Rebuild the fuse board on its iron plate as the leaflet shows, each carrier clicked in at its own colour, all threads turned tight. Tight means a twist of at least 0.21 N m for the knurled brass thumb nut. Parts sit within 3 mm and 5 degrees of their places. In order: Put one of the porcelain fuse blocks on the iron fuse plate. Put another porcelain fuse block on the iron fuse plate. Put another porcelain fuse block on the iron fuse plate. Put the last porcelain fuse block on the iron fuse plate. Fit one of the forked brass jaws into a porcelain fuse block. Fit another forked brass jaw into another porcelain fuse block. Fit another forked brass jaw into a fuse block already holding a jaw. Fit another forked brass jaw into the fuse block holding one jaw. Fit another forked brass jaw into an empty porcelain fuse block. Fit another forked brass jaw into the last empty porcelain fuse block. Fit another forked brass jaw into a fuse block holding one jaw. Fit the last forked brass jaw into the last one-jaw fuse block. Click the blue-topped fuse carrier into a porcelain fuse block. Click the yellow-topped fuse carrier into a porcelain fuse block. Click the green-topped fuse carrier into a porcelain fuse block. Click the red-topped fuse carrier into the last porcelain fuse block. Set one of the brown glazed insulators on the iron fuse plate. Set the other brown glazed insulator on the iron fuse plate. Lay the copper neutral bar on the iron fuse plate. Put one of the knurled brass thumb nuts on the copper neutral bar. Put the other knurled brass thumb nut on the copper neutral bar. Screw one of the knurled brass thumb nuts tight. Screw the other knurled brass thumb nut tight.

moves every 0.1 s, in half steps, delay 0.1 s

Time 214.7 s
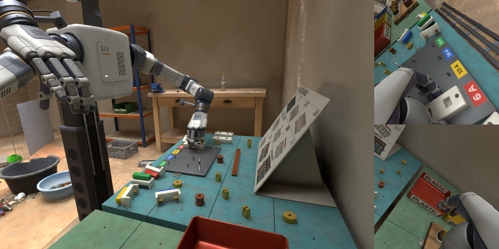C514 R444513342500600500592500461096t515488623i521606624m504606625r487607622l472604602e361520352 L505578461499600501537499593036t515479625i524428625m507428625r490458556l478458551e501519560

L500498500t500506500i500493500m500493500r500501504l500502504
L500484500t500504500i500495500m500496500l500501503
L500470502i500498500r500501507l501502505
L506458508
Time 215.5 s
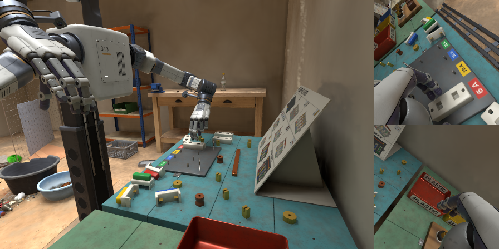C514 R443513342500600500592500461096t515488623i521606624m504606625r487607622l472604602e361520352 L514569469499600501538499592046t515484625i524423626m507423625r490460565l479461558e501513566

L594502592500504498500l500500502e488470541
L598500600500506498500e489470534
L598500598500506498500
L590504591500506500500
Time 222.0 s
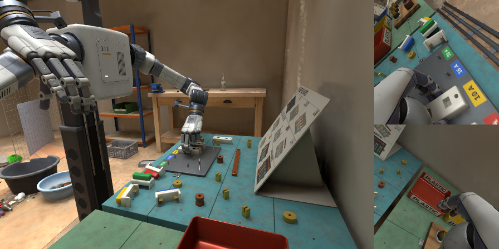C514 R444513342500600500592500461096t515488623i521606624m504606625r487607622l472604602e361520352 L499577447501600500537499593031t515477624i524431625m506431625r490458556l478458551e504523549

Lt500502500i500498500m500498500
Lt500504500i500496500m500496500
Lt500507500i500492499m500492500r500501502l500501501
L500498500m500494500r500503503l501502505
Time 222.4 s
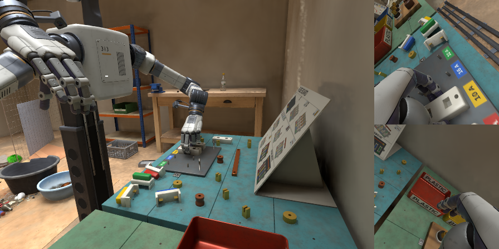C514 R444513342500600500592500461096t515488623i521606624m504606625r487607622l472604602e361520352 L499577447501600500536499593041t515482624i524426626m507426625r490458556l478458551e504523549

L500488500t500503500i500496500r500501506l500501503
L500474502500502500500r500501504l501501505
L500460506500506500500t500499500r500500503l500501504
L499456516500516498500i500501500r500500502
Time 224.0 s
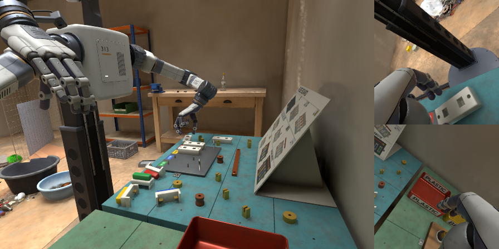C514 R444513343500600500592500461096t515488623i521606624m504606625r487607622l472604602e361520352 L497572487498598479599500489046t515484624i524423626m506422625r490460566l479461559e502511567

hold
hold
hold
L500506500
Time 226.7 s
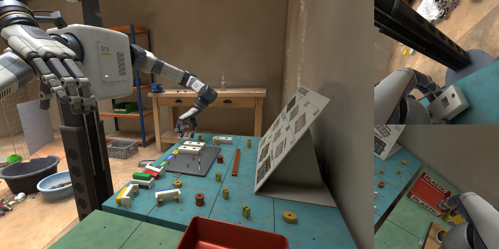C514 R444513343500600500592500461096t515488623i521606624m504606625r487607622l472604602e361520352 L497572486499598480600500492031t515477624i524431626m506431625r490460562l479461556e502510566

L493468412500440500500t501483496r500500497l500500498
L489488384500420500500
L487496368498410500500r500499497l500499498
L487498362498406500500e514528443
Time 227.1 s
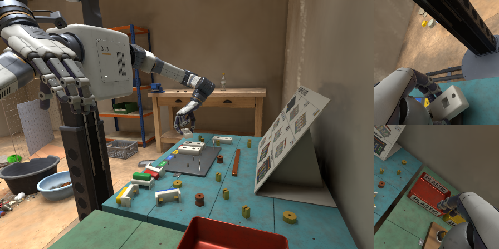C514 R444513343500600500592500461096t515488623i521606624m504606625r487607622l472604602e361520352 L496567467508598482593499537031t515477624i524431626m506431625r490460559l479460554e504514559

L487498362498408500500e509542430
L487506376496418500500r499499499l500499499e493562424
L488516392496428498500e483570425
L493522424498448498500e482554443
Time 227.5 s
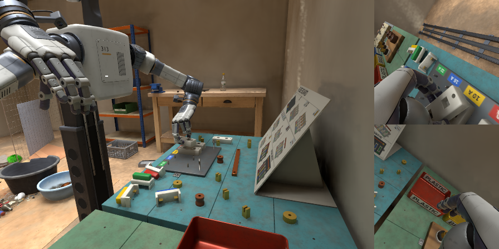C514 R444513342500600500592500461096t515488623i521606624m504606625r487607622l472604602e361520352 L494568439517598491550499586031t515477624i524431626m506431625r490459557l478459552e504525544

L496524456498468498500r500499499l500499499e485534463
L499516482498484498500
L500508494
hold
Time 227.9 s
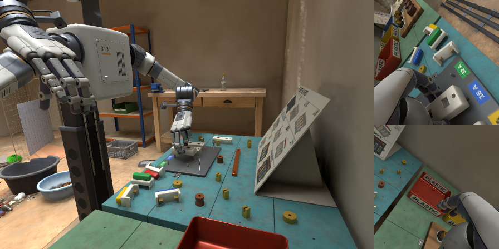C514 R444513342500600500592500461096t515488623i521606624m504606625r487607622l472604602e361520352 L494572433519598493536500593031t515477624i524431626m506431625r490458556l478458551e502530539

L500500500
hold
L500500500500500502500
L500502498500500504500
L500508498500498504500
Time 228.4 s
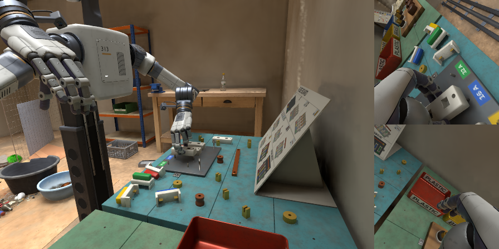C514 R444513342500600500592500461096t515488623i521606624m504606625r487607622l472604602e361520352 L494572433518598493536500593031t515477624i524431626m506431625r490458556l478458551e502530539

L500514500
L500518500500500502500
L500520500
L500518500
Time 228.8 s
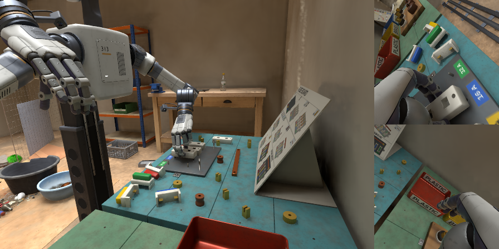C514 R444513342500600500592500461096t515488623i521606624m504606625r487607622l472604602e361520352 L494575433517598493536501593031t515477624i524431626m506431625r490458556l478458551e501531539

L500512500
L500506500
hold
hold
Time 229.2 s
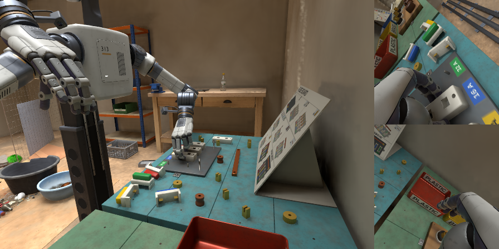C514 R443513342500600500592500461096t515488623i521606624m504606625r487607622l472604602e361520352 L494577433517598493536501593031t515477624i524431626m506431625r490458556l478458551e501532539

hold
Ri499500500m500495500r500499500
Ri497500500m500471496r500482501l500495503
Ri495500500m501447477r501452490l503467506
Rm502448460r502438461l507440489
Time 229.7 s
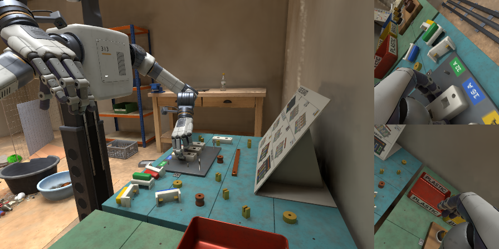C514 R444513342500600500592500461087t515488623i518605624m504574619r488583622l473593607e361520352 L494577433517598493536501593031t515477624i524431626m506431625r490458556l478458551e501532539

Ri497500500m502470456r502457450l507444460
Rl502472455
Rm500499489r501498481
Rm500499497l501500492
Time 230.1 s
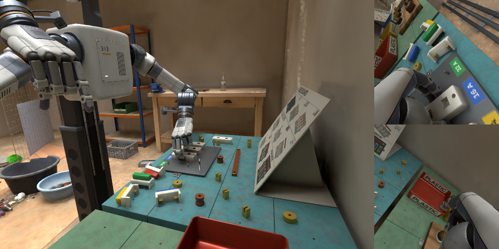C514 R443513342500600500592500461072t515488623i515605624m506544576r490540571l478539564e361520352 L494577433517598493536501593031t515477624i524431626m506431625r490458556l478458551e501532539

Rr500500495l501500496 Lt501486497i499508498m500506498r500499500
Rr500500498l501500498 Lt500495499i500503499m500502499
Rl500501497 Lt500501500i500499500m500499500r500501500
Rl500500499 Lt500503500i500497500m500497500r500501500
Lt500505500i500495500m500495500
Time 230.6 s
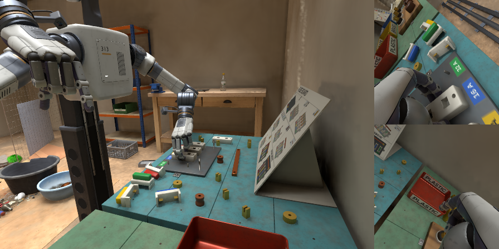C514 R444513342500600500592500461072t515488623i515605624m506543575r490540566l479539560e361520352 L494577433517598493536501593035t515479624i524430626m507429625r490458556l478458551e501532539

Lt500507500i500491500m500493500r500501502l500500502
Lt500504500i500494500m500495500r500501506l501502505
L498488500t500501500r500501505l501503505
L500474500l501502505
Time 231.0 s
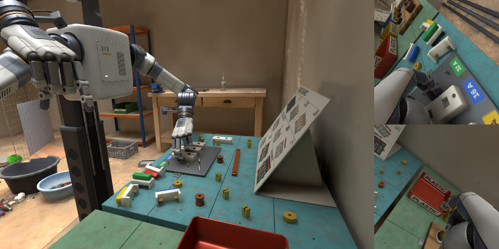C514 R444513342500600500592500461072t515488623i515605624m506543575r490540566l479539560e361520352 L493577433517598493536501593047t515484624i524422626m507423625r490459561l479460555e501531539

L504452506r500500502l500500503
L513440514502500502500r500500502l500500502
L531450531502500504500r500500502l500500502
L550472550502502506500r500500502
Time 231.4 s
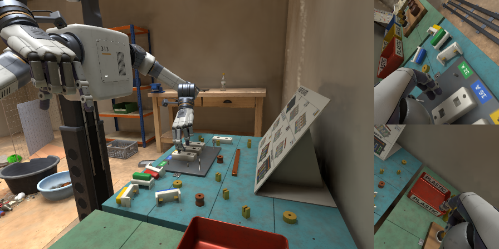C514 R443513342500600500592500461071t515488623i515605624m506543575r490540566l479539560e361520352 L498566437515599494536500593046t515484624i524422626m507423625r490459564l478461559e504526542

L571490573504502508500r500500502
L586496589504502508500r500500502
L594500598504502510500
L596500600504502510500
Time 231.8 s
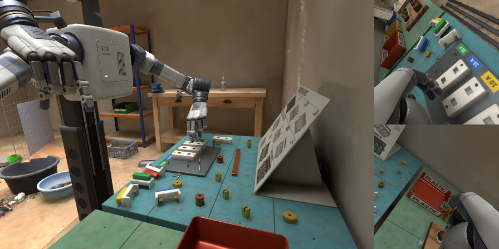C514 R444513343500600500592500461071t515488623i515605624m506543575r490540566l479539560e361520352 L512565453510599496538500593046t515484624i524422626m507423625r490460566l478460559e504519556

L598502600504504510500
L596506596506504510500
L588518589506502508500
L575532577504502508500
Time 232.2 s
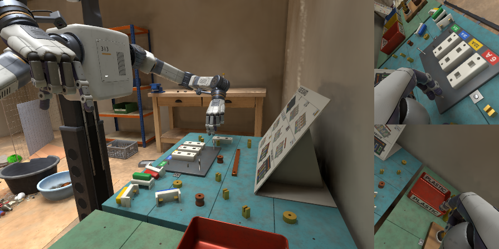C514 R444513343500600500592500461071t515488623i515605624m506543575r490540566l479539560e361520352 L531566473503600499539500592046t515484624i524422626m507423625r490459566l478460559e502514564

L554536558
L535528537502502504500
L515516517
L504506506502500500500
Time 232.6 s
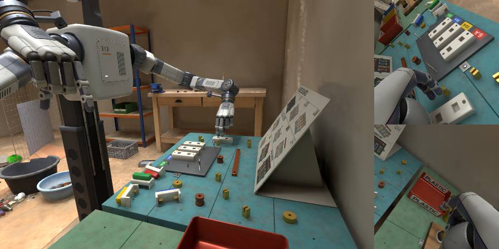C514 R444513343500600500592500461071t515488623i515605624m506543575r490540566l479539560e361520352 L540572482500600500541500591046t515484624i524422626m507423625r490459566l479460559e501515564

hold
hold
L500508500t500497500i499502499m500501500
L500516500t501492499i499505499m500504499r500500499l500500499
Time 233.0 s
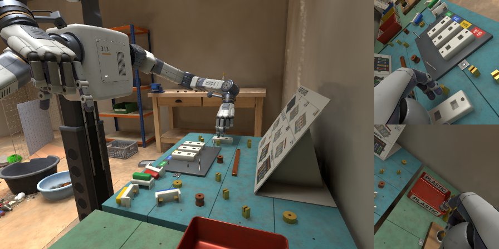C514 R444513342500600500592500461071t515488623i515605624m506543575r490540566l479539560e361520352 L539573482500600500540500591044t515482624i524424625m507423625r490459566l478460559e501515564

L500528498t500496500i500503500m500502500r500501500l500501500
L500532498t500501500i500500501e500506494
L500530498m500499501r500500501
L500520500t500503500i500499500
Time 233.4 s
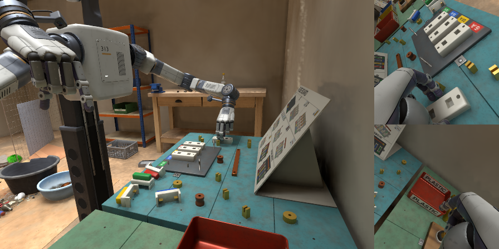C514 R444513342500600500592500461071t515488623i515605624m506543575r490540566l479539560e361520352 L539578482500600500540500591041t515481624i524425626m507425625r490460566l478461560e501516563

hold
L500504500
hold
hold
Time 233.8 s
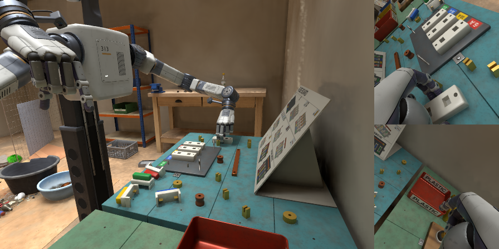C514 R444513342500600500592500461071t515488623i515605624m506543575r490540566l479539560e361520352 L539580482500600500540500591043t515482624i524424626m507424626r490460566l478461560e501517563

hold
L500500500500498500500t500495500i500506500m500506500
hold
Li500506500m500506500
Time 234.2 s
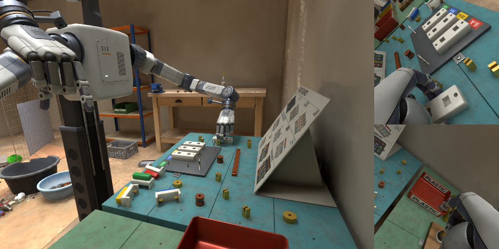C514 R444513342500600500592500461071t515488623i515605624m506543575r490540566l479539560e361520352 L539580481500600500540500592035t515479624i524428626m507428626r490460566l478461560e501517563

Lt500496500i500500499m500500499
Lt500497500i500503499m500502499
Lt501491498i499506499m499505498r500500498l501499498
Lt501485496i499509498m499509497r500500497
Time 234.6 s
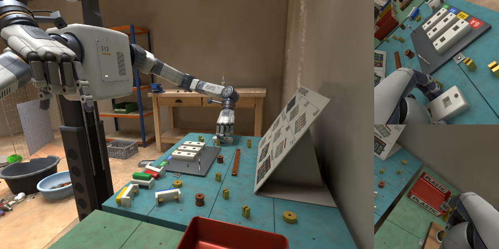C514 R444513342500600500592500461071t515488623i515605624m506543575r490540566l479539560e361520352 L539580482500600500540500592032t515477624i524430625m506430625r490460565l479461558e501517563

L500498500t501484496i499509498r500500497l501499497
L500486500t501484496i499509498m500509498r500500497
L500468498r500500497l500500498
L494442490m500508498r500500497l500500498
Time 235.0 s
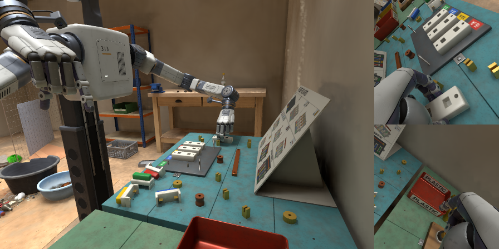C514 R444513342500600500592500461071t515488623i515605624m506543575r490540566l479539560e361520352 L539577481500600500540500592031t515477624i524431625m506431625r490460562l479460556e501516563

L485424481r500500497l500500498
L466426459
L450444438r500499497l500499498
L431468417e517502469
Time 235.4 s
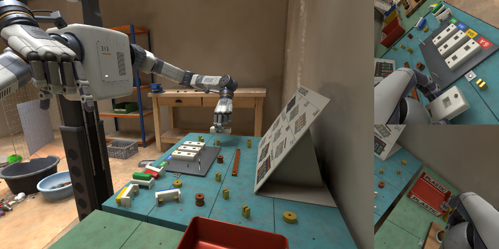C514 R444513343500600500592500461071t515488623i515605624m506543575r490540566l479539560e361520352 L533564474500600500540499592031t515477624i524431625m506431625r491460559l479460554e503513563

L422486403500498500500e518510457
L416496397r499499499l500499498
L414498395
L414498397498498500500
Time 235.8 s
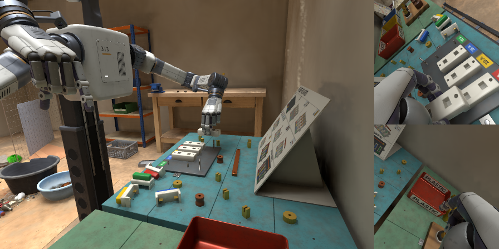C514 R444513342500600500592500461071t515488623i515605624m506543575r490540566l479539560e361520352 L517562453500600501539499592031t515477624i524431625m506431625r490458557l478458551e507516552

L414500397r500499499
L414506397500498500500
L418514399500498500500
L422530407
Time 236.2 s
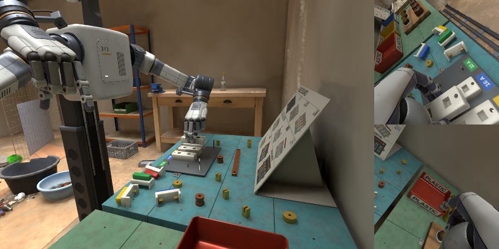C514 R444513342500600500592500461071t515488623i515605624m506543575r490540566l479539560e361520352 L499564432500600501537499593031t515477624i524431625m506431625r490458556l478458551e508522534

L435544421e487530424
L454540444e488522448
L473528467
L485514487
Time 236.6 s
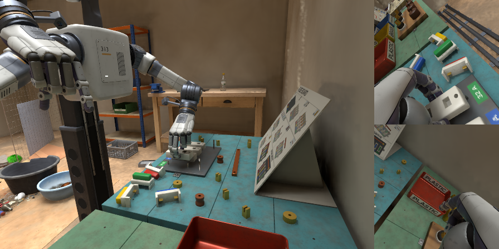C514 R444513342500600500592500461071t515488623i515605624m506543575r490540566l479539560e361520352 L489571419500600501537499593031t515477624i524431625m506431625r490458556l478458551e506527522

hold
hold
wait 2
L500502498
L500506498498498498500
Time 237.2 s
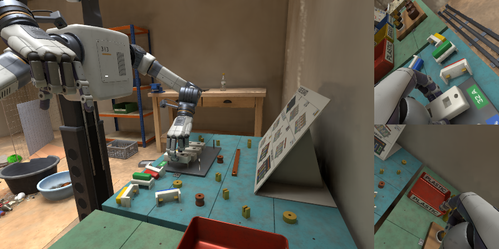C514 R444513342500600500592500461071t515488623i515605624m506543575r490540566l479539560e361520352 L488572419500600500537499593031t515477624i524431625m506431625r490458556l478458551e505528521

L500510500
L500514502
L500518500
L500520500
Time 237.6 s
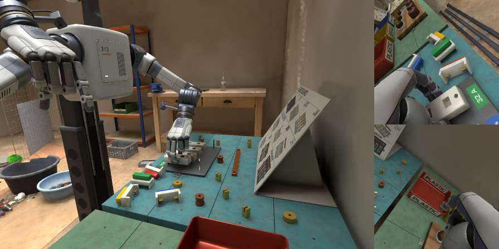C514 R444513342500600500592500461071t515488623i515605624m506543575r490540566l479539560e361520352 L488575419501600500536500593031t515477624i524431625m506431625r490458556l478458551e504529522

L500514500
L500508500
L500504500
hold
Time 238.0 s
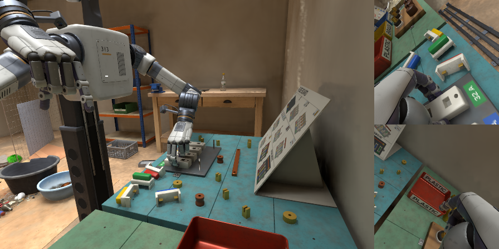C514 R444513342500600500592500461071t515488623i515605624m506543575r490540566l479539560e361520352 L488577419501600500536500593031t515477624i524431625m506431625r490458556l478458551e504530522

hold
hold
R510504506500502500500t500511501i500484501 Lt500492498i500504499m500504498
R525508515500504500500 Lt500501500i500501500m500501500
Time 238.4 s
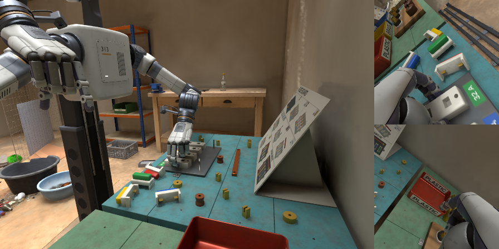C514 R444513343500600500592500460066t515490624i515601625m506543575r490540566l479539560e361520352 L488578419501600500536500593031t515477624i524431625m506431625r490458556l478458551e503530522

R547522530500508500500t500514501i500486501 Lt500502500i500498500m500498500
R566536543500512500500t500512500i500487500 Lt500503500i500495500m500496500
R572546549500512500500t500513500i500487500e513438465 Lt500503500i500495500m500495500
R570548545500512498500t500512500i500489500e523436465
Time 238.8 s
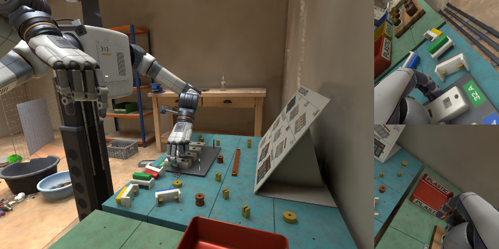C514 R454518349499600500589501455042t515506624i515582626m506543575r490540566l479539560e363511347 L488577419501600500536500593038t515480624i524427625m506428625r490458556l478458551e504530522

R566550543500512498500t500511500i500488500e551486478 Li500498500m500497500r500502503l500501501
R572556545500514498500t500510500i500489500e586548495 L500494500r500502506l501502505
R582562553500514498500t500509500i500494500e611582512 L500484500r500500505l500501504
R592570560500514498500t500509500i500497500 L502468502r500500503l500501503
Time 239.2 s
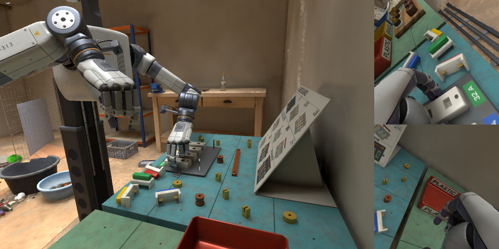C514 R468529359500600500585500447021t515519624i515568626m506543574r490540566l479539560e379516345 L488577419501600500536500593043t515482624i524425625m507424625r490460560l479460554e504530522

R599576566500516500500t501505499i501492498m500500499r500501499l500500499 L504446508r500500502l500500502
R605582572500518500500t500501500i500499500m500501500r500501500 L509430520r500500502
R609584574500520500500t500506499i500494499 L522434541502498500500r500500502l500500502
R611586574500520498500t501519495i502484495m500500497r500500498l501500498 L535454567502496502500r500500502
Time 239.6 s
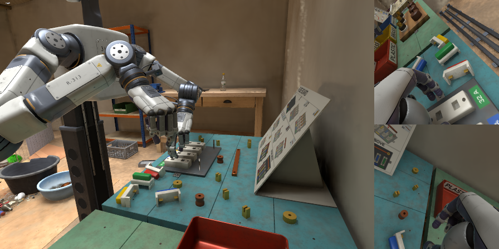C514 R492547374500600501577501436013t515526624i516564625m506544574r490541566l478539559e405533356 L490564423502600500536499593043t515482624i524425625m507424625r490459563l478460557e507524525

R609584572498518500500t500501500i500502500m500499500r500499500l500500501 L548478592500492502500r500500502l500500502
R603584570498518500500i499508502m500500501r500500501l500500501 L554494610500492502500
R593576564500516498500m500500502r500500501 L559500618500492502500l501500501
R576564551500514498500 L559498614500492500500r500501501
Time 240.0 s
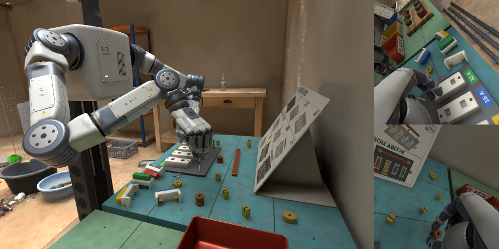C514 R511562387499600500569501427009t515529624i516564625m506544574r490540566l478539560e424541373 L499561441501600500532500595043t515482624i524425625m507424625r490459565l478460559e506520547

R551546532500510498500 L552500602502494500500l501501501
R529530517500506500500 L543500582502494500500e481466575
R512514506 L530500557
L517500533
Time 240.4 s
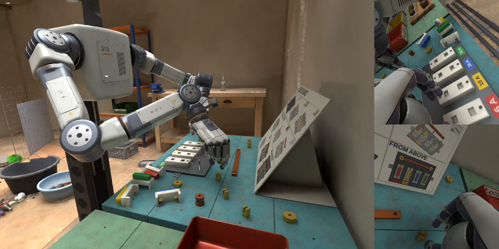C514 R521570394500600500564500423012t515527624i515566626m506544575r490540566l478539560e431542380 L510561461501600500527500596043t515482624i524425625m507424625r490460566l479461560e502514564

L507502516
hold
L500500500
hold
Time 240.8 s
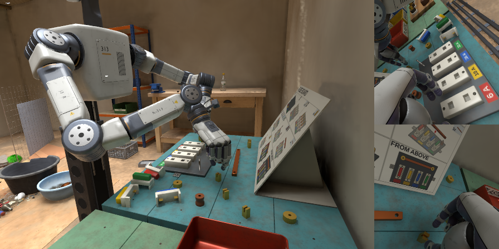C514 R521571394500600500564500423013t515527624i515566626m506544575r490540566l478539560e431543380 L511561464501600501527499596043t515482624i524425625m507424625r490460566l479461560e501513565

hold
Lt500502501i499497501m500502499
Lt500509502i498489502m499515492
Lt500519501i495479501m498525476
Lt501525499i495476498m499528461
Lt501520497i494482496m502515462
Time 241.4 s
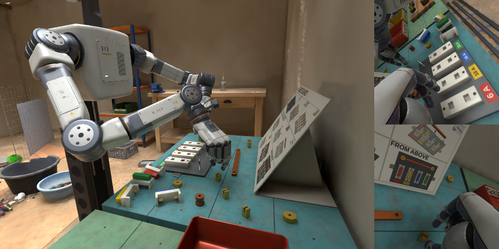C514 R521571394500600500564500423013t515527624i515566626m506544575r490540566l478539560e431543380 L511561464501600501527499596059t515500625i519403627m505450600r490460566l479461560e501513565

Lm501506476
Lt500505499
Li499498499m500501496
hold
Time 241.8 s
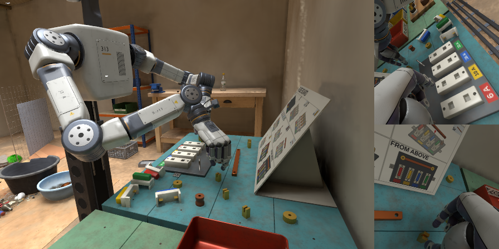C514 R521571394500600500564500423013t515527624i515566626m506544575r490540566l478539560e431543380 L511561464501600501527499596071t515512623i515397625m506456575r490460566l479461560e501513565

Lt500497501i500501501
R500504500 L502502508t500488502i500512501
R500512500 L507508524t500489501
R500522500 L514522547t500488500i500512500
R500532498e492504498 L521540573t499491500i499510500
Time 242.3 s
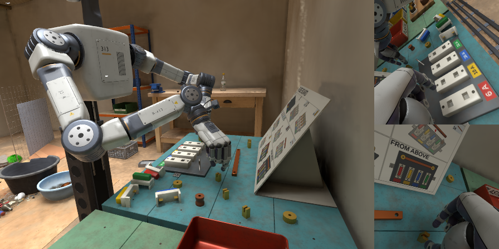C514 R521572393500600500564500423013t515527624i515566626m506544575r490540566l478539560e430543380 L512562467501600501527499596053t516501625i515409626m506456575r490460566l479461560e499512569

R500532498e492504498 L521544575t499488500i499511500
R500524498e494504498 L516536557t500488500i500511500
R500514500 L509522532t500490500i500511500
Lt500490500i500512500
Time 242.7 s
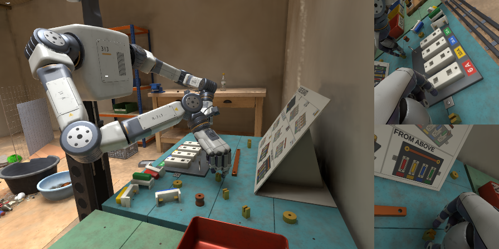C514 R521578393500600500564500423013t515527624i515566626m506544575r490540566l478539560e429544380 L515570480500600500527500596033t515487625i515422626m506456575r490460566l479461560e494510577

Lt500491500i500506500
Lt500491500i500506500
Lt500500499i500505499
Lt500499500i500503500
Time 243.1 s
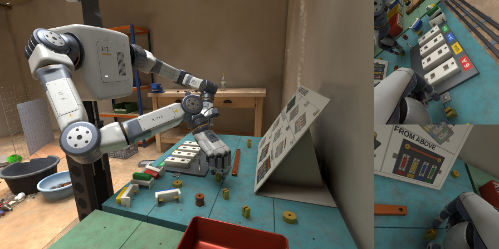C514 R521578393500600500564500423013t515527624i515566626m506544575r490540566l478539560e429544380 L516570481501600500527499596018t515477625i515431626m506457574r490460566l479461560e494510577

R500500500t500505500i500494500 Lt500497499i500504499
Lt501489498i501509498m500500498r500499498l500499498
Ri501494500 Lt500498500i500502500m500500499r500499500l500499500
Rt500504500i501494500 Lt501495499i501505499m500500499r500500499l500500499
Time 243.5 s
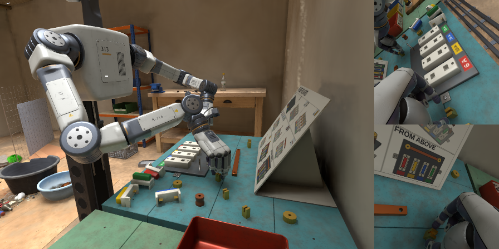C514 R521578393500600500564500423006t515531624i515561626m506544574r490540566l478539560e429544380 L516570481501600501527499596009t515471623i516439624m506457573r490460565l479461559e494510577

Ri501494500 Lt499502501i499495501m500500501r500500501l500500501
Rt499500500i500498499 Lt500501501
Rt500504499i501494498m500500499r500500499l501500499 Li499495501l500500501
Rt501509497i501491496m500500497r500500497l501500497
